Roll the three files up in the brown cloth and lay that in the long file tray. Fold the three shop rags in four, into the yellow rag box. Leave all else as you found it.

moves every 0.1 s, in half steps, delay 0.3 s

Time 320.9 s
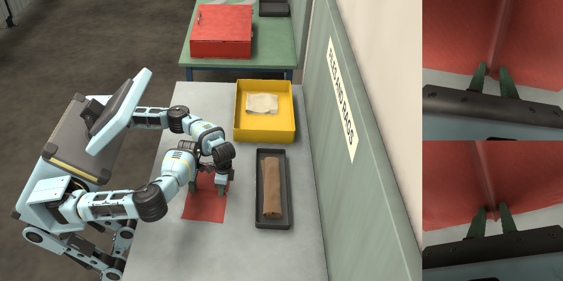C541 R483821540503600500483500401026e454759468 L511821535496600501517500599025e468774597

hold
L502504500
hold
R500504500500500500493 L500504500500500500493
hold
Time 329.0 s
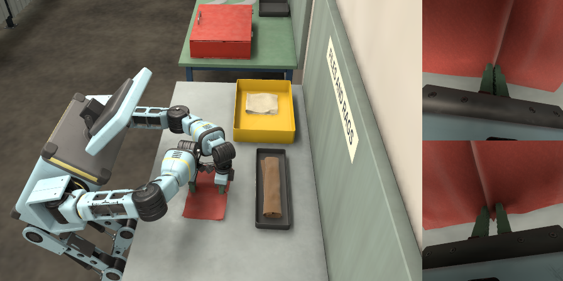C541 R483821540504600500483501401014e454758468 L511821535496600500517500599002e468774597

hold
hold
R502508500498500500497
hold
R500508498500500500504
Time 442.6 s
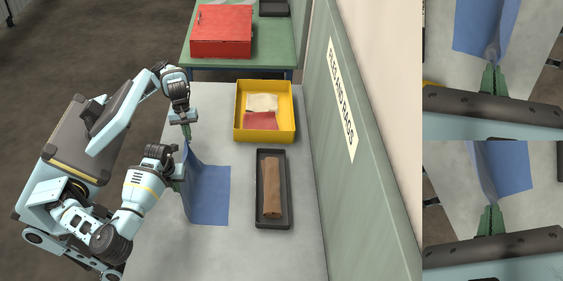C541 R472780501519596519598483488002e431755426 L478782572516596478402517505001e449753655

hold
R487522499501498504500 L484520500501500504500
R475542499499496506500 L469540499501500506500
R477544499499496506500 L471544498501500506500
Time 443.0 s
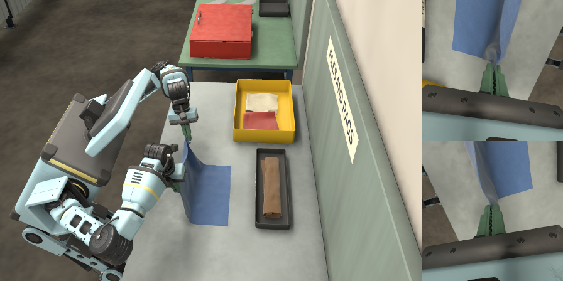C541 R472780501519596519598483488002e431755426 L478782572516596478402517505001e449753655

R485536497501496506500 L477538499499500506500
R491528498502498508500 L485528499500498508500
R496516499499498506500 L494516499
R506506499499498504500 L504508501503500503500
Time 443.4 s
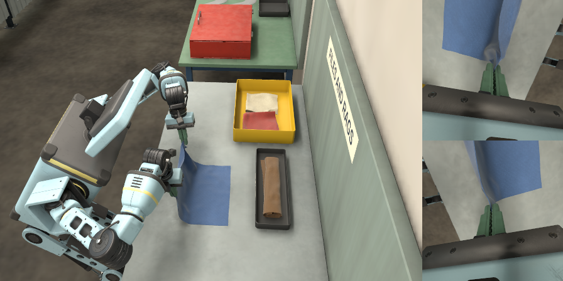C541 R468787501515597519599486490002e430759423 L473789572512597478401514505001e449756657

R516500499498498502500 L516500500
R528496498496500501500 L531496499502500502500
R538494498 L539496500504500499500
R545496498498500498500e514492515 L545496498e509494484
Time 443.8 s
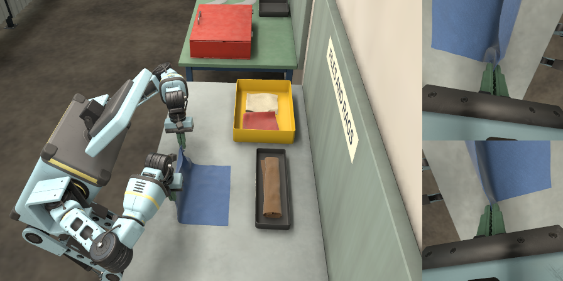C541 R468791501511597519599490492002e431761424 L472793572509597479401510504001e450757656

R547498498496500499500 L547498498502500500500e510492481
R544502496496500501500 L545502498504500501500
R544510496497500505500 L543510499505500503500
R546518496 L545518498503500503500
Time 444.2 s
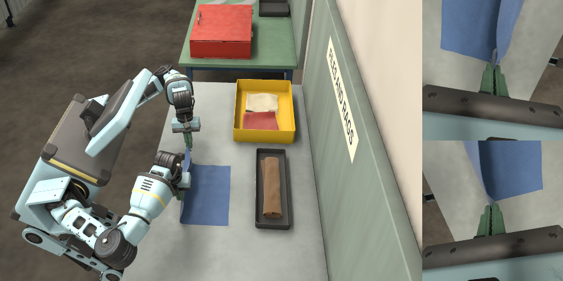C541 R477790500511598517599490492002e435759428 L481792572509598481401510504001e452756653

R549524497498498502500 L549524499503500503500
R549530497497498505500 L551528499503502503500
R546530496497500505500 L549530497503502503500
R530520497 L530520497
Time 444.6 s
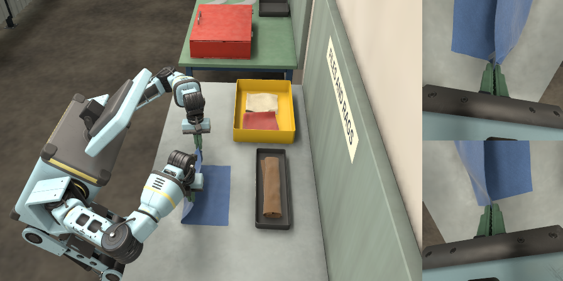C541 R487792499509598515599492492002e439761433 L491795571507598484400507505001e456758648

hold
L498498500
hold
hold
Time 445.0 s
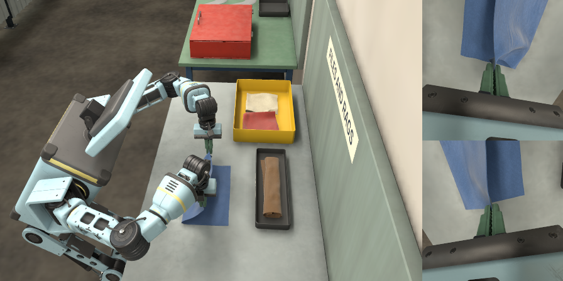C541 R495798499506599514600495493002e442763436 L500799571504599486400505506001e459761644

hold
R500500500
hold
hold
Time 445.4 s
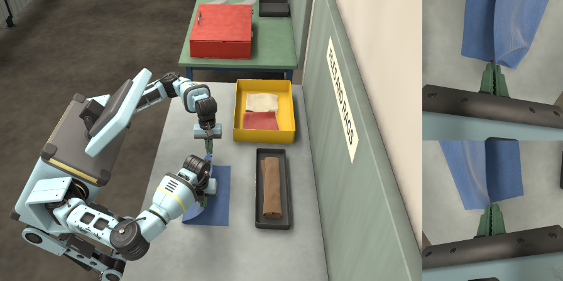C541 R495797499506599514600495493002e442763436 L499799571505599486400506506001e458761644

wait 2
R510510500499498506500 L510508500501500506500
R522520499497498513500 L522518499503500512500
R528526498497498515500 L529524500503502516500
R528526498497498513500 L529526500505502513500
R526528498497500513500 L528526498505502511500e515508466
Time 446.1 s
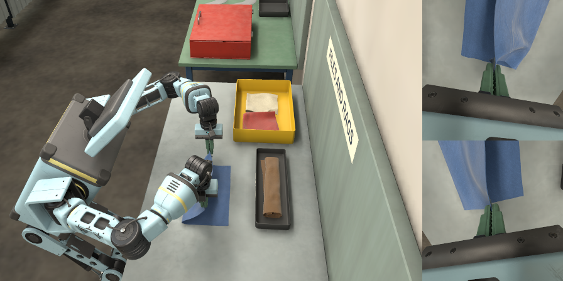C541 R497800499501599513600499494002e444764439 L502801571500599486400501506001e460762642

R528530498497500513500 L528528498505502513500e514506462
R532534497497498515500 L531532499505500515500
R534538499497498515500 L533536499505500515500
R531540499497498515500e522508553 L533536499505502513500
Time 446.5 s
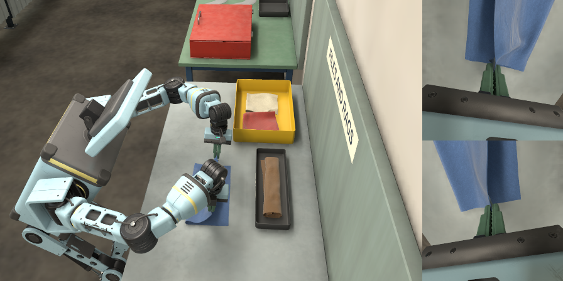C541 R503806498491599511599510494002e449767446 L508807570489599490401490508001e463764634

R526536498497498515500e520510555 L529534500505502513500
R522528497496500511500 L520528500505500511500
R516524499496500509500 L516522499504500507500
R512518499497500507500 L510516500503500505500
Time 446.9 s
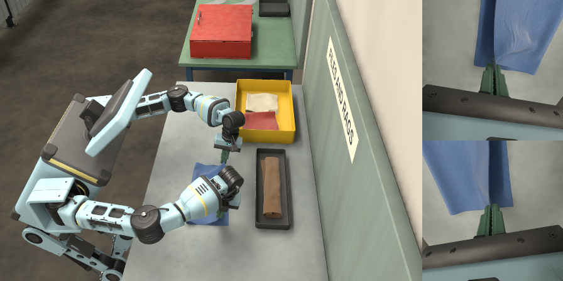C541 R510814498479597509598522496002e454770458 L515815570478597494403479508001e467768622

R508514498497500505500 L506512501501500506500
R504508499498500502500
hold
L500500500
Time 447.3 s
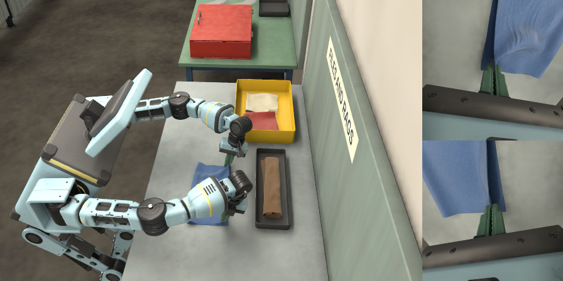C541 R513819497473596507596527495002e456772466 L517818570473596496404473507001e468771615

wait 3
L500502500
L502502500
hold
hold
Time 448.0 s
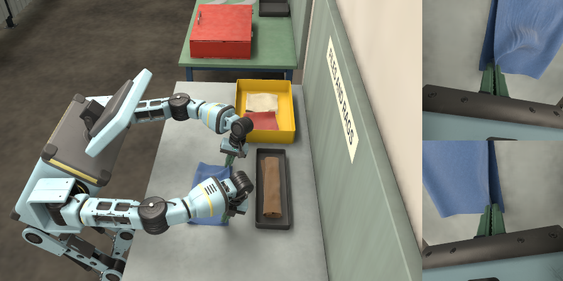C541 R513819497473596507596527495002e456772466 L518819570472596496404473507001e468771615

hold
R508500500500500498500 L500500500502500498500
R516502499501500494510 L500502500501500494510
R512502499500500492506 L500500502500500492506
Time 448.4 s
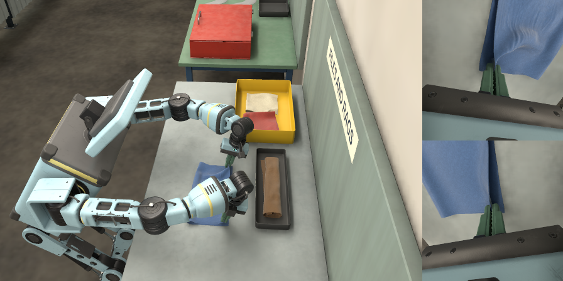C541 R513819497473596507596527495002e456772466 L518819570472596496404473507001e468771614

R504500499499500494503 L500498502499500494503
R502496500499500496500 L500498500499500496500
R502496500501500496500 L502498500499500496500
R506498501500500492500 L508498500500500492500
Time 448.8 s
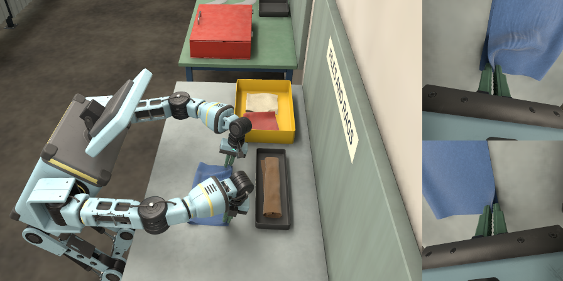C541 R515819497477597506597523495006e456772466 L518819570477597496403477507009e468771618

R512500499500500490500 L518498500500500490500
R518498498500500490500 L527498500500500490500
R522498497500502490500 L533498499500498490500
R518498498500502490500 L531496499500498490500
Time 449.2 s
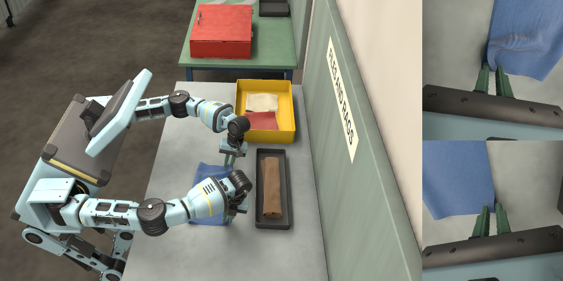C541 R517818497483598506598517495013e455771464 L520819570482598496402483507013e468770619

R514496497500500490504 L522494499500500490504
R507484496497500488500 L512484499499500488500
R503472497497500488506 L505472503499500488507e495478522
R500462498499500488500e493472479 L501462504499500488500e493472522
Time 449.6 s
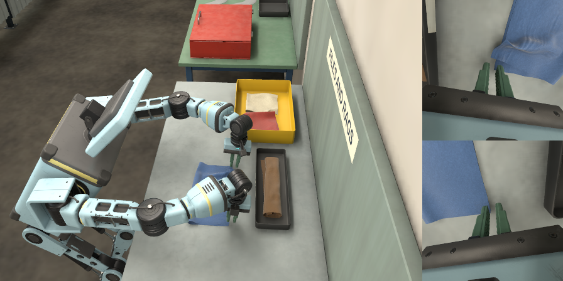C541 R521818496491599506599510494014e455771463 L526818570490599495401490507013e468770616

R500458498500502490504 L498460502500500490504e494476518
R494464501500512492500 L498464498498510492500e493480514
R487472507501520494504 L495472495497520495504
R476474511499524494500 L494474491497524495500
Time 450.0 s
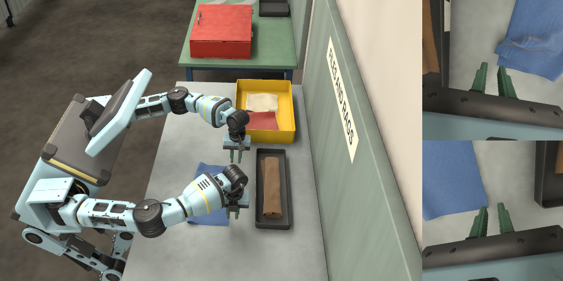C541 R521810496500600505600501493024e453766459 L527810570499600495400499507024e467764621

R465472516499526494504 L493472487497524495504
R453478521499526494500 L490476484497524495500
R446478526501526494504e483478469 L489478480497524497504
R436480533501524496500 L489482476499524496500
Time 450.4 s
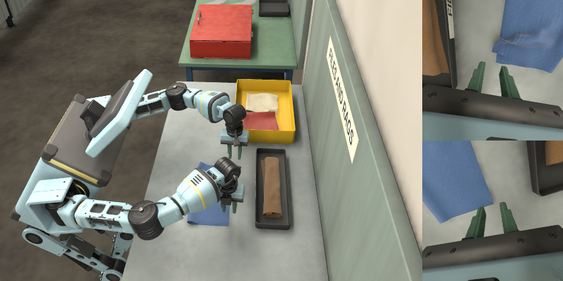C541 R516804498505600504597496476032e451763453 L525804569502600493403504523032e466762622

R428484536499524496504 L486484472499526494504
R421488540499526494500 L485488469497526495500
R421488540501524496500 L487488470497522495500
R452494523502514498500e493484495 L490494482498512498500
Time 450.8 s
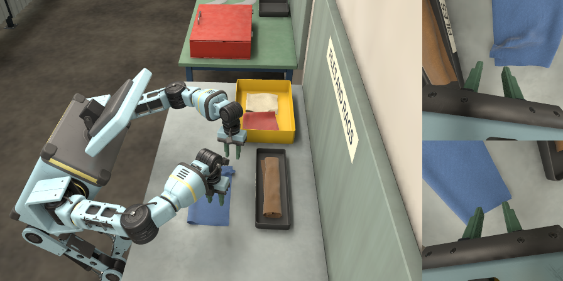C541 R502800505510599502591492458040e447759447 L522800563504599491409508541040e466760622

R485498507e496488499 L496498493500504500500
Re500498502 L502500500
hold
R497502503500502502503 L500500498500502500500
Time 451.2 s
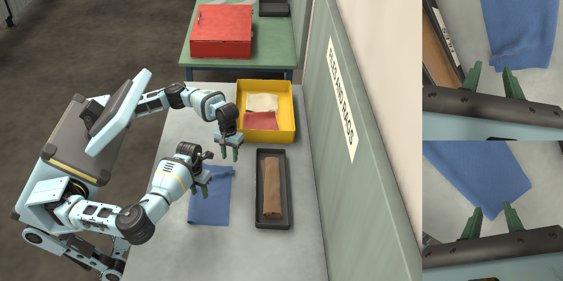C541 R491798511513599501585489448040e445756445 L520798559505599489414510551040e466760621

R483506516500516502500 L494504483500516500500
R470510529500530502500 L491510469502530502503
R465512534500536502500 L490514463502536502500
R468514534503536503500 L490516463502536502500e503502469
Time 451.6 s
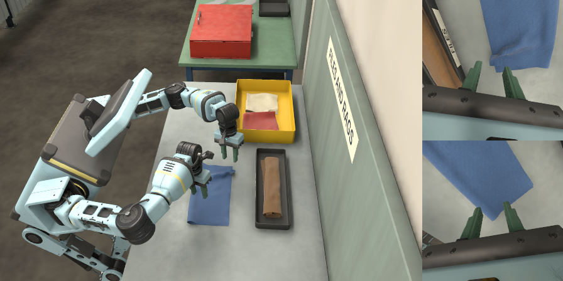C541 R490799513512599500582490444043e446756446 L520798558505599489417510555040e466760620

R473516535503536503500 L490516465504536501500
R478518531501536504503 L491516467504536501503
R484518530501536504500 L493518469502536502500
R492516528502536502500 L495516470502536502500
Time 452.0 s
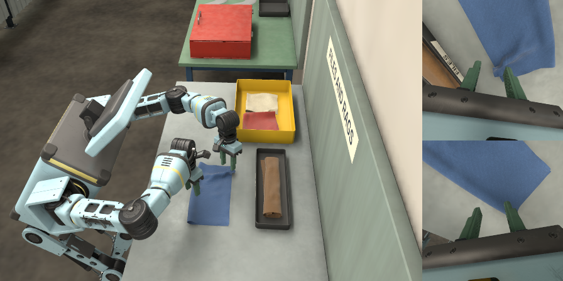C541 R483802520510600498564493424043e448756450 L518802550501600491435508576043e467761612

R496518528504536501500e507498521 L494518471504536501500
R500520527504534501500 L494520473504536499500
R504520526502534502500 L496520474502536500500
R506520525504536501500 L499520476502534500500
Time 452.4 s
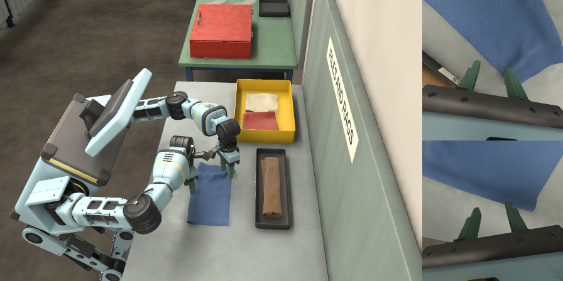C541 R481806527507600498541495409046e450756456 L516806543497600494459505591046e467763604

R505524523504536501500 L497524476504536499500
R507524521502534502500 L497524476504536499500
R513524520502536502500 L497524478504534499500e496506472
R515522519504534501500 L498522482504532499500e495504477
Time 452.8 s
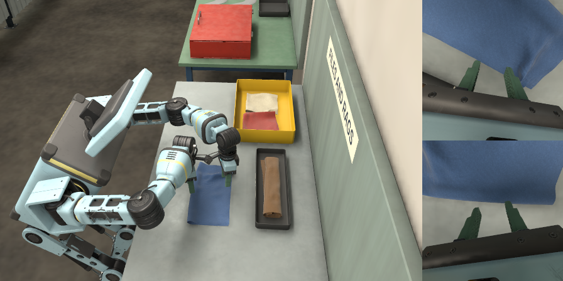C541 R481810532505600498514498401046e452758461 L515810537496600497486502599046e467766597

R509514512504520501500e502500510 L500512490502520500500
Re501498504 L501504496500508500500
hold
hold
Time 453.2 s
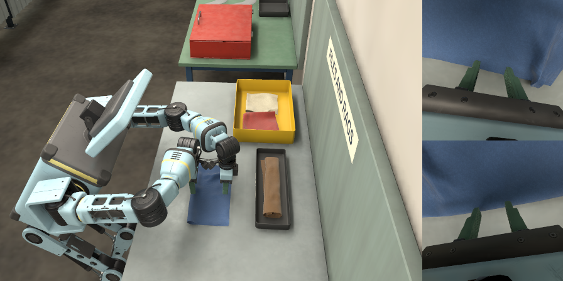C541 R484815536503600500492500400046e453759465 L515815534496600500508500600046e467768592

R500512498
R500522500
R500524500
R500522500
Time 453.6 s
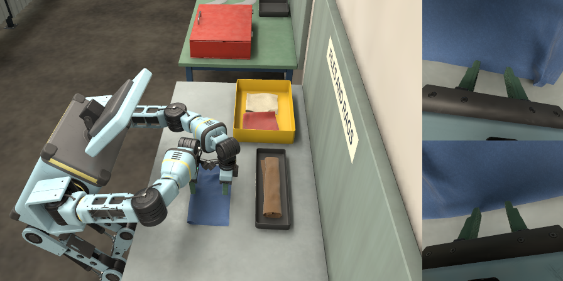C541 R484816536503600500492500400046e454760464 L515815534496600500508500600046e467767592

R500518500
R500514500
R500512500
R500510500
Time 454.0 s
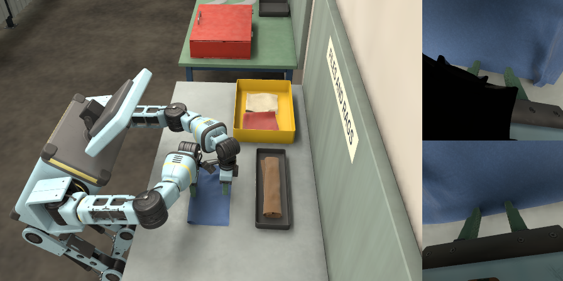C541 R484821536503600500492500400046e454763464 L515815534496600500508500600046e467767592

hold
R500506500498500500495
hold
hold
hold
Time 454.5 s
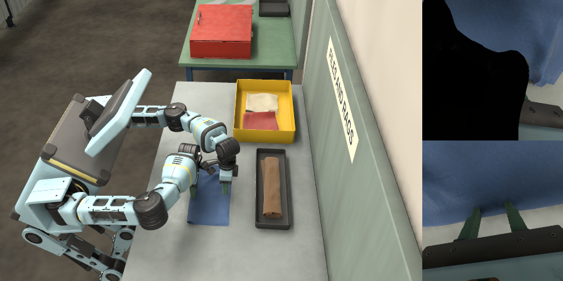C541 R484822536504600500492500400046e454763464 L515815534496600500508500600046e467767592

R500506498500500500496
hold
hold
R500506498498500500495
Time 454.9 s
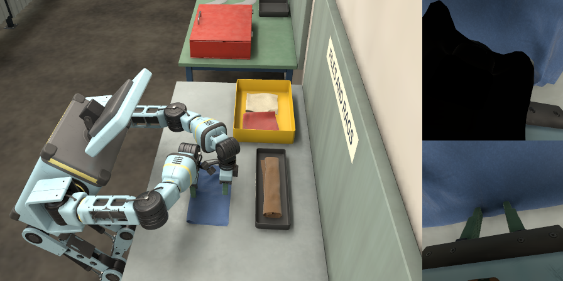C541 R484822536504600500492500400037e454763464 L515815534496600500508500600046e467767592

hold
hold
R500506500500500500495
hold
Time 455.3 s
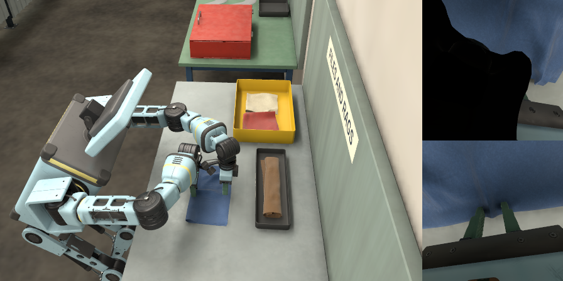C541 R484822536504600500492500400032e454763464 L515815534496600500508500600046e467767592

hold
R500506498498500502495
hold
hold
